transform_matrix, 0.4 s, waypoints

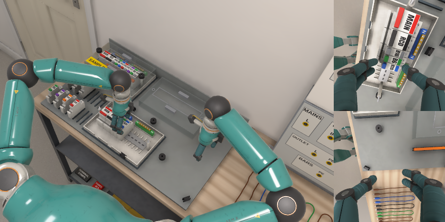R 431 -253 188, 1 0 -100, 96 -28 1, 55, tips 0 -37 146, 12 36 147, -12 36 147. L 481 74 99, -1 0 -100, 100 -3 -1, 55, tips 0 36 143, 12 -33 146, -12 -40 147. Base. Camera -137 -274 1126, 57 17 -80, 35 -93 6
right matrix: 0.277 0.961 0.008 0.431 0.961 -0.277 0.000 -0.253 0.002 0.008 -1.000 0.188; gripper: 0.055; thumb: 0.000 -0.037 0.146; index: 0.012 0.036 0.147; middle: -0.012 0.036 0.147
left matrix: 0.032 0.999 -0.015 0.481 0.999 -0.032 0.002 0.074 0.002 -0.015 -1.000 0.099; gripper: 0.055; thumb: 0.000 0.036 0.143; index: 0.012 -0.033 0.146; middle: -0.012 -0.040 0.147
base: 0.000 0.000 0.000

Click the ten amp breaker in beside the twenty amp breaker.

right gripper: 0.056; thumb: 0.000 -0.036 0.145
left matrix: 0.042 0.999 -0.008 0.494 0.999 -0.041 0.008 0.211 0.008 -0.008 -1.000 0.128; gripper: 0.060; thumb: 0.000 0.038 0.145; index: 0.012 -0.038 0.147; middle: -0.012 -0.039 0.147
